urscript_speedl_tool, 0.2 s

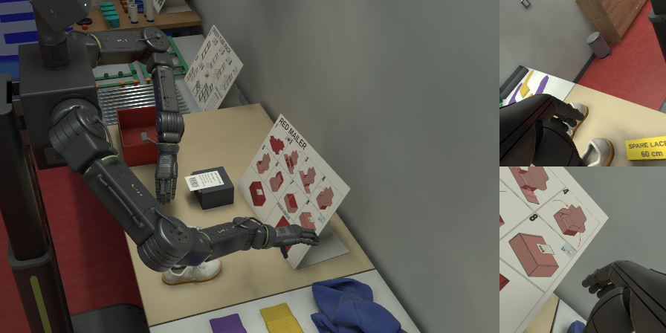R 179 1117 1120, 49 86 14, 82 -51 26, 80, tips 13 -7 104, 17 86 105, 3 86 105, -10 86 102, -23 85 87. L -219 1085 1306, 0 100 0, 4 0 100, 81, tips 13 7 104, 18 -86 105, 3 -86 105, -11 -86 102, -24 -85 87. Base. Camera 1241, 2 60 80, 100 -4 0

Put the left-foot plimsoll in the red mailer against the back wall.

speedl(in_tool([-0.006, -0.001, 0.025, 0.04, -0.05, 0.19]), a=5) # right
rq_move(2) # right
set_thumb([0.000, 0.000, 0.000]) # right
set_index([0.000, 0.000, 0.000]) # right
set_middle([0.000, 0.000, 0.000]) # right
set_ring([0.000, 0.000, 0.000]) # right
set_little([0.000, 0.000, 0.000]) # right
speedl(in_tool([0.002, 0.001, -0.001, 0.00, 0.00, 0.00]), a=5) # left
rq_move(0) # left
set_thumb([0.000, 0.000, 0.000]) # left
set_index([0.000, 0.000, 0.000]) # left
set_middle([0.000, 0.000, 0.000]) # left
set_ring([0.000, 0.000, 0.000]) # left
set_little([0.000, 0.000, 0.000]) # left
set_base([0.000, 0.000, 0.00])
